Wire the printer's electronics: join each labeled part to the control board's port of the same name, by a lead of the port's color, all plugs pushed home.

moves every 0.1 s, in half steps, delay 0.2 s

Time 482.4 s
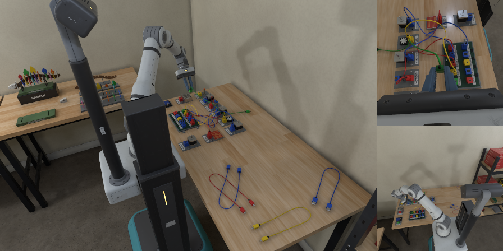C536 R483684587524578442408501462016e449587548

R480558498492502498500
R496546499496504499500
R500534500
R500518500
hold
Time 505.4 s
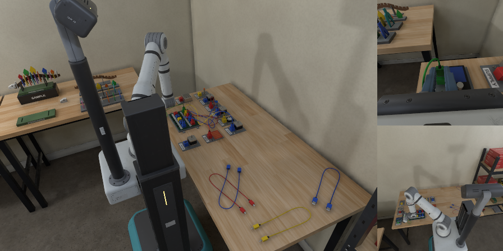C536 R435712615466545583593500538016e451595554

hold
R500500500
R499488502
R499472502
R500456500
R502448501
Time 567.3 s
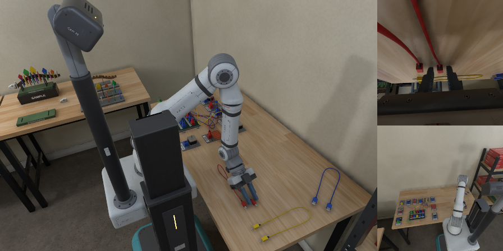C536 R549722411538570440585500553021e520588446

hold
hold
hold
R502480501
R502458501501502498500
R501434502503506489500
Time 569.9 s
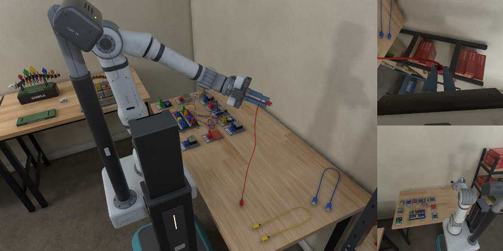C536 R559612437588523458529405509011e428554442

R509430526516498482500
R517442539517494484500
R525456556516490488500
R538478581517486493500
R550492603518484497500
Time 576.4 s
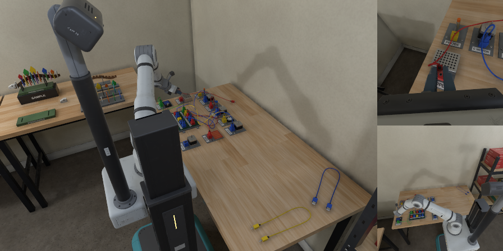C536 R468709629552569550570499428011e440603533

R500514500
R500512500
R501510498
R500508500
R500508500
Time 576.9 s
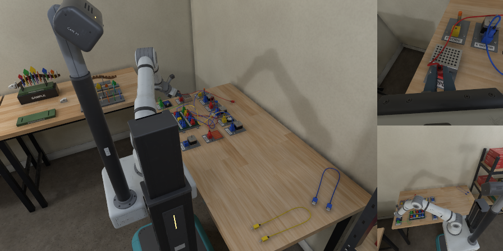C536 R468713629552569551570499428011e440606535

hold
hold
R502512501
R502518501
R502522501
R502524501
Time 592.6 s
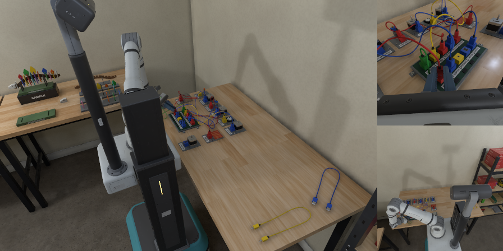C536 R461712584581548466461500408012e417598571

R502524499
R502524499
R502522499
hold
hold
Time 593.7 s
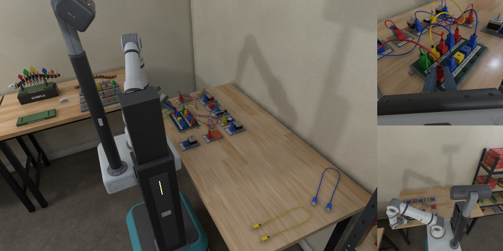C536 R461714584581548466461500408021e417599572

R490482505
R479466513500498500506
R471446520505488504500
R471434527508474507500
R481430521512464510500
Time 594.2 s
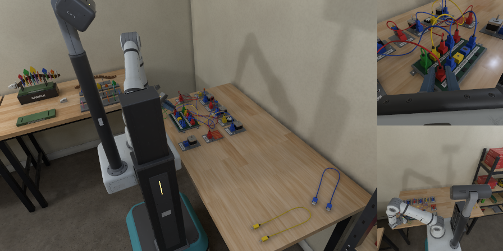C536 R458709586581549467462500407021e415593568

R499434510513462512500
R534446491510464514500
R568458475508468515500
R600478461504472520500
R616490454503476524500
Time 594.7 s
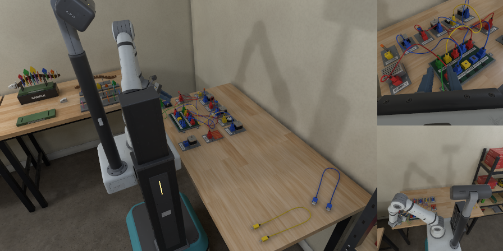C536 R460693588581559498492507401027e419573548

R621498439503480526500
R614502426503484526500
R608504414503486526500
R602504406503490526500
R594502397503494526500
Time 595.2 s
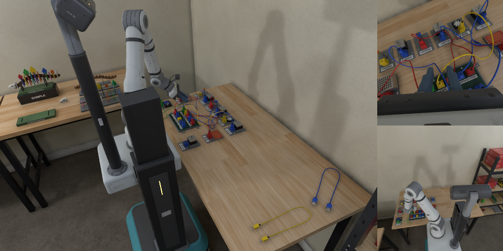C536 R488692572565575513509510401027e441562528

R584500388503498526500
R574500380504508528500
R563502381506516529500
R541502414506516521500
R521502450505512510500
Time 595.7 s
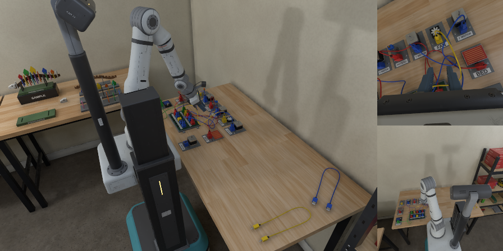C536 R510692544544588517506516401027e452558507

R510502474505510506500
R508502475503510505500
R506502473502508507500
R506502473504508507500
R509502476505508506500
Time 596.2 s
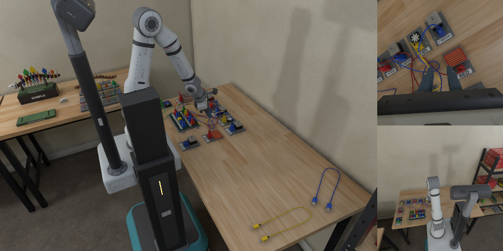C536 R515693532536592517494520402027e454557502

R509502476505508506500
R508502475505508506500
R506502473505508506500
R508504446507512512500
R514506406510516522500
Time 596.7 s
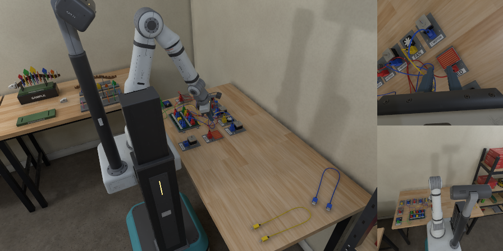C536 R516693525532593518486523404027e456557499

R512504376509510526500
R505502368505500525500
R494496369501490525500
R488492369496484526500
R488488367492476527500
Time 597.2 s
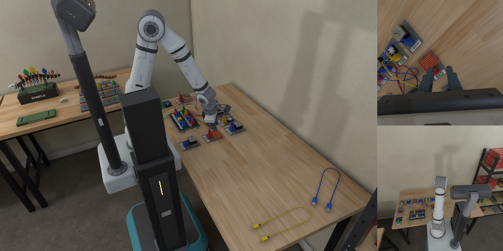C536 R518694499515596523476526407027e461559486

R494486367490472526500
R497484365485470529500
R493482364482468532500
R491480372479468533500
R494480383479470533500
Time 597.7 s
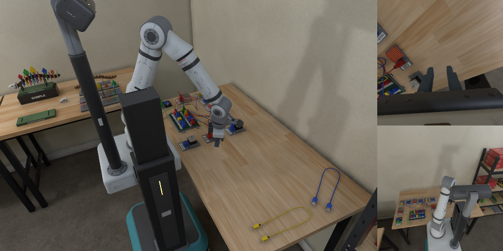C536 R516690465487598516492515401027e468562474

R508482392477470533500
R527482397476468532500
R537484407474470530500
R535486421475474528500
R527488437478480523500
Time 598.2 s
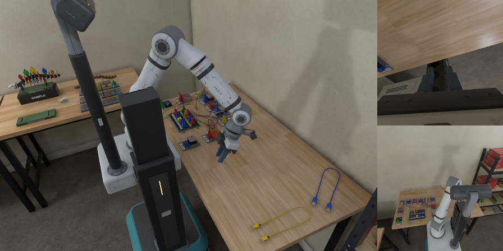C536 R518685435459591491516498401027e480571466

R523490451484486518500
R516494469490492512500
R506498487494496505500
hold
hold
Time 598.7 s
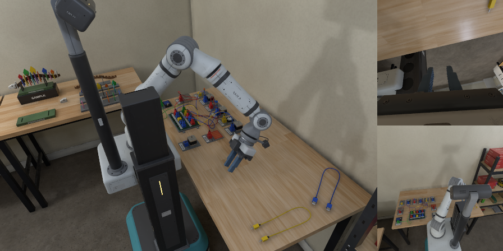C536 R523682422447580473530488405027e488577464

hold
hold
hold
R499500502
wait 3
B498500500
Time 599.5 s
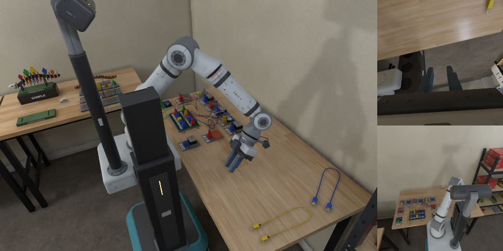C536 R523682422447580472530487405027e488577464

B491500500
R500500500 B482500500
B474500500
B468500500
B462500500
B458500500
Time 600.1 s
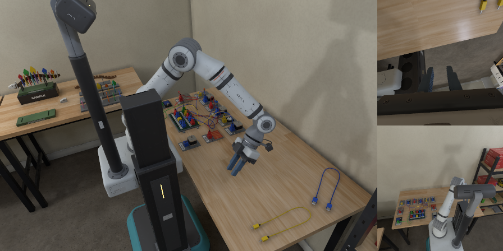C536 R526682415447580472530487405027e491577455

B456500500
B455500501
B457500501
B460500501
B466500501
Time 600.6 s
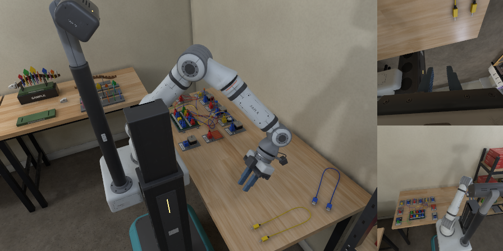C536 R535682394447580472530487405027e500577435

B472500501
B480500501
B489500501
hold
hold
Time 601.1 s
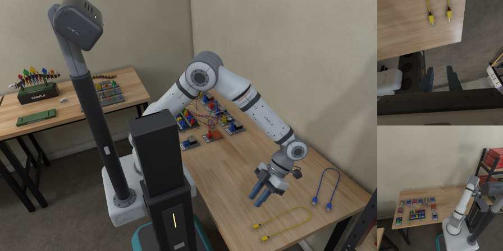C536 R540683381447580473530488405027e505577423

hold
hold
R500482500499500496500 B500500500
R502472501500498492500
R502500501504498493500
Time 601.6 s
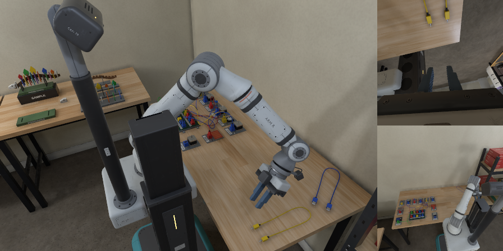C536 R540682381447580472530487405027e504576423

R502544501507496498500
R502572501510496501500
R500578500511496499500
R498580501509498497500
R499580502509498497500
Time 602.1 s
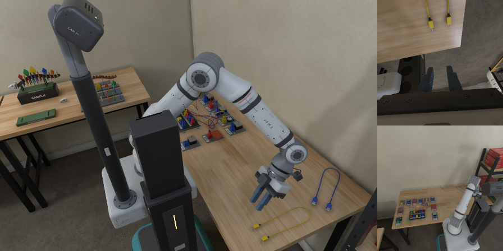C536 R541689381451583476532492406027e507579421

R501576502509496497500
R502570501509496497500
R502558501507498498500
R502542501
R499522502
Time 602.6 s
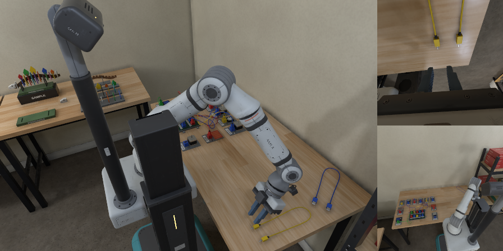C536 R541709381453586481535499406027e514588416

R499506502501500498500
hold
hold
hold
hold
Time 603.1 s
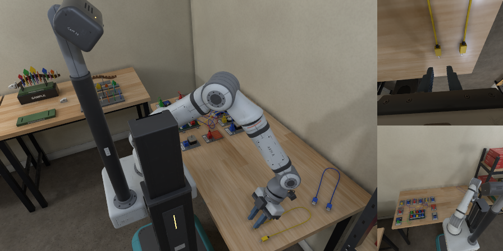C536 R541713381454587482535499406027e515590415

hold
R501498498
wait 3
R509506505497498510500
R520514510494494519500
R527520514491494524500
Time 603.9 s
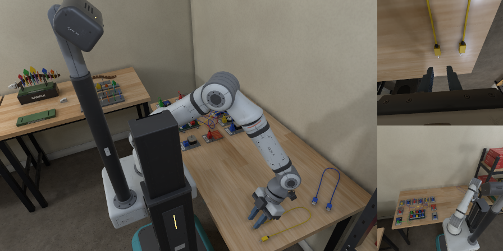C536 R541713381453587482535499406027e516591415

R525522514489494524500
R516526509489496524500
R507530504492498520500
R500526500496500513500
R496518499
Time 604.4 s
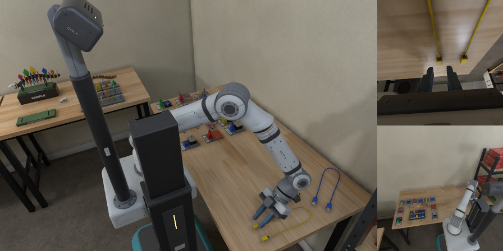C536 R547719384437573473539499408027e528606419

hold
hold
R500500500
R500500500500500500473
hold
hold
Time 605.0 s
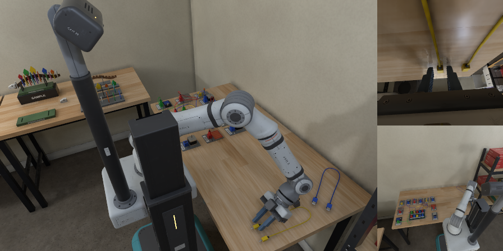C536 R547722383435571472539500408027e529609418

hold
hold
hold
hold
hold
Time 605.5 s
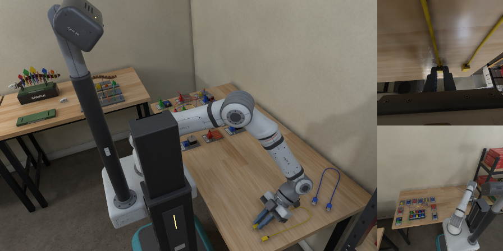C536 R547722383435570472539500408012e529609418

R499482502501500498500
R499462504502504494500
R496444513507510483500
R491440529512518474500
R481450557517522472500
R469468582520522475500
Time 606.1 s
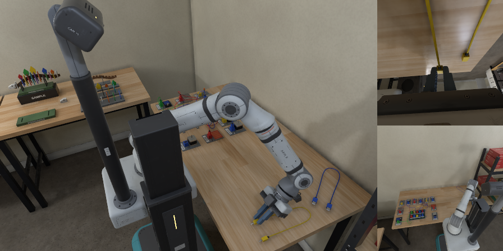C536 R546712386441578480533500405012e522597419

R459482609524524476500
R452486625527526475500
R447488632525528474500
R445488634522530475500
R447488632517530478500
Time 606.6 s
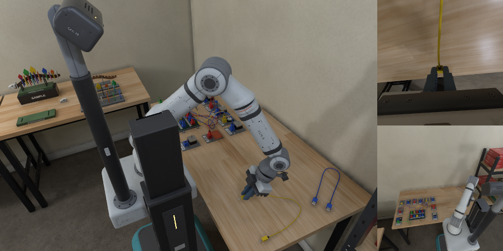C536 R535707414460591507513514402012e507578426

R452488632515526479500
R468488632511520476500
R485486633508514475500
R494486636504508474500
R497488639502504471500
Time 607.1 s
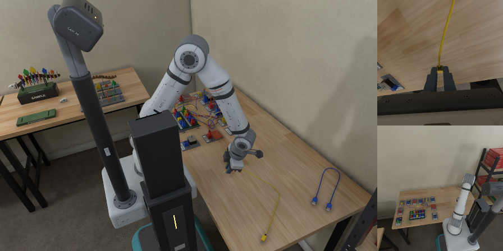C536 R525704448483596524497524403012e493566440

R494488638502502471500
R488484636502498471500
R490470635501494469500
R493456632500488465500
R488448630501480461500
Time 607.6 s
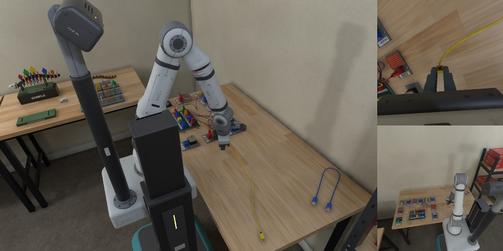C536 R524701479505597524502524403012e483561454

R479450632501472461500
R464458631499466462500
R452468632497462461500
R434478628496462465500
R419484624500468471500
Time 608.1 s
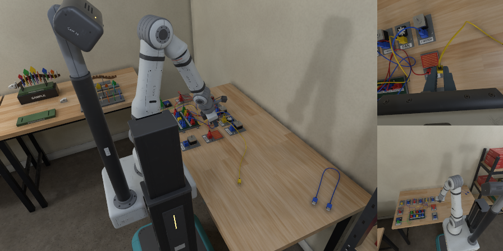C536 R517689514534590528534516407012e464556466

R405484613503476476500
R397480605507484477500
R393490599506490481500
R393502597505496483500
R398510596505504485500
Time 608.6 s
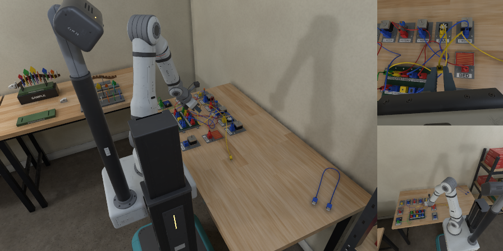C536 R493686542548580537552508415012e453558477

R403512594506508487500
R424518586503512489500
R449528572503516490500
R473542548498518491500
R487550523494518492500
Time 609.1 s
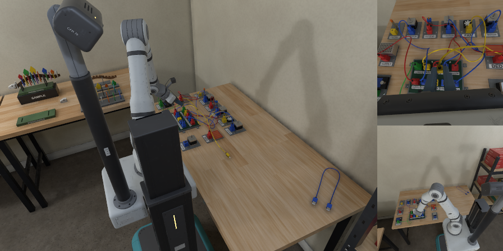C536 R472690564560572534545504411012e440567498

R496548507495512496500
R499538502
R502520501500500500500
hold
R500500500
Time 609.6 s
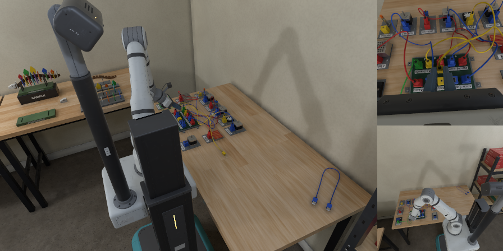C536 R471700568565571527538500407012e437576510

hold
R499502498
R489508495501500498500
R479518494499500496500
R481530494
R490540497
R498538499
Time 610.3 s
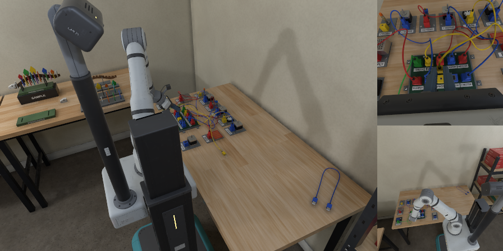C536 R468703567567570526537499407012e434578513

R500530500
R500522500
R500516500
R500512500
R500512500
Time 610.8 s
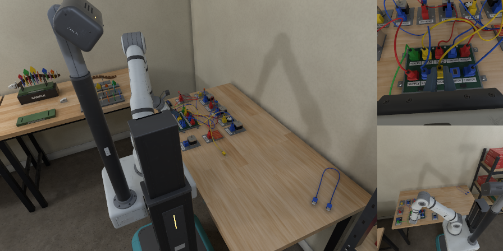C536 R467711567567570526537499407012e433584518

hold
R501506498
hold
hold
R501510498
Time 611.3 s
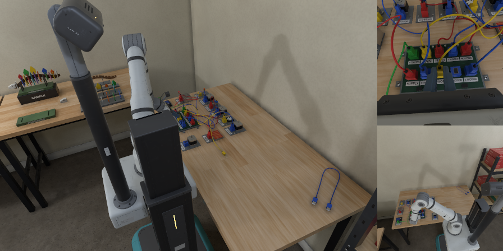C536 R468712567567569527538499407012e433585519

R501518498
R501522498
R500526500
R500520500
hold
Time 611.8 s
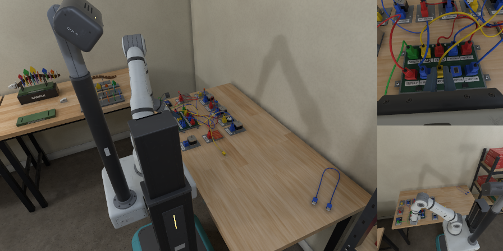C536 R468714567568569527538500407012e432587521

hold
R500512500
R500504500496500505510
R500502500496500505509
hold
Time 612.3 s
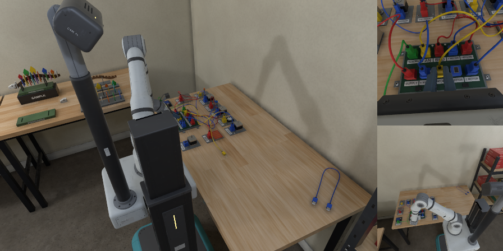C536 R468714567568569527537500407012e432586521

hold
R499496498
R493482496
R485464493500498500506
R480442490494490498500
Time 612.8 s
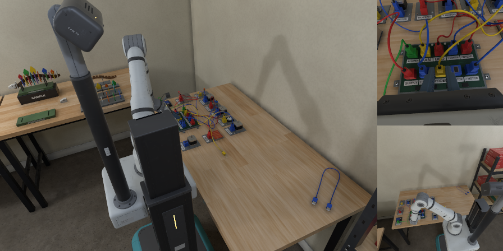C536 R467713567566570526537499407021e432585519

R479426485489482497500
R489424476479474494500
R503430463471468491500
R531448447461468490500
R554468431455470490500
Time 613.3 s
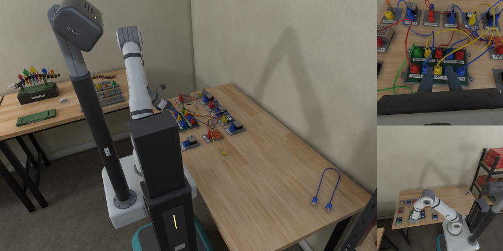C536 R464696561565571528553485416027e433571504

R570484421449472491500
R576494416446472492500
R579500413443474495500
R579504411442474499500
R580506409443474503500
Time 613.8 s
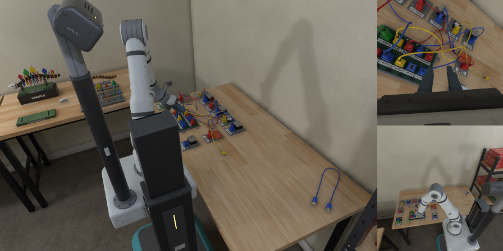C536 R481692541564576511569450448027e443564493

R581504405443474508500
R584500402446474513500
R587498401449476518500
R587504399449476522500
R585514398451478525500
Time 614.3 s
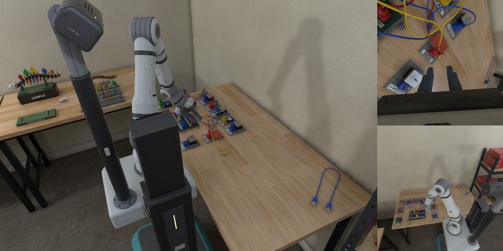C536 R502692516557581487581442493027e456561486

R582528402455476530500
R580538407458476535500
R574546416464476537500
R562550427468476536500
R545552447475478534500
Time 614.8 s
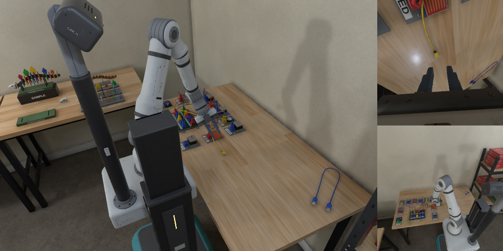C536 R521699494541585466591467526027e471564483

R529552465481478530500
R513546483487480521500
R504538493492484514500
R501522498496492507500
R500508500
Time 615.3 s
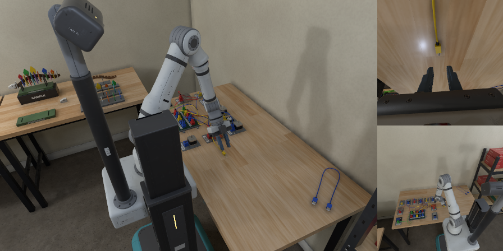C536 R529712483525587457588498547027e491574488

R500500500500500500500
hold
R499500504
R493508515496500499500
R487518528491500495500
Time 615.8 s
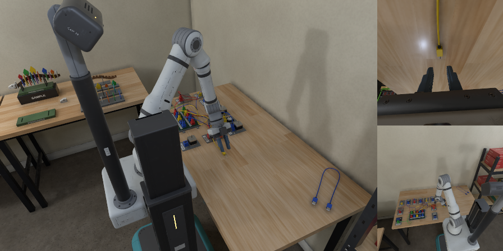C536 R529713483525587456587500548027e491575488

R487530529489502495500
R489538522489504495500
R493534508
R499526502
R501512498
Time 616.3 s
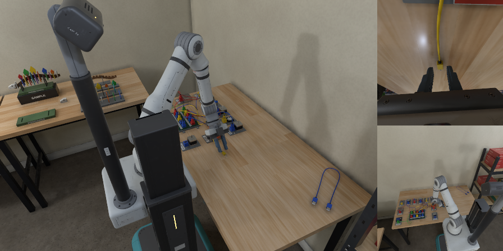C536 R527720488527582449588500547027e493583499

hold
hold
R501500498498500499473
hold
hold
hold
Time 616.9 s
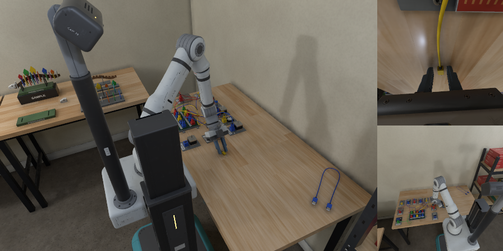C536 R527722488527582449588500547027e494585500

hold
hold
hold
hold
R500482500501502498500
R500460500502504494500
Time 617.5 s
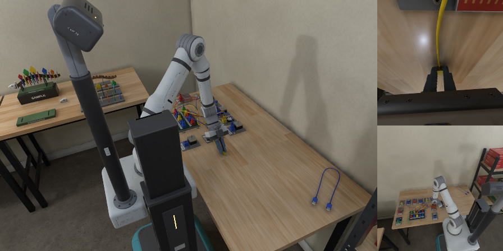C536 R527722488527582449588500547012e494585500

R501434504508510486500
R502420509515516477500
R501412525521518471500
R497416545524514468500
R491430577526510468500
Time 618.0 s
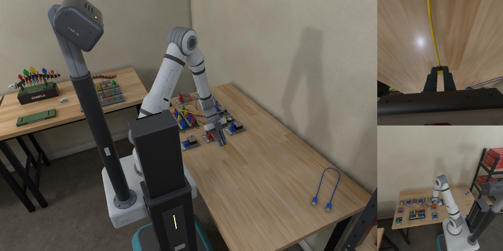C536 R527706490534582455591482537012e483572491

R487446605528508471500
R483464626529508473500
R480476634531508474500
R479486638532510476500
R478494640534512479500
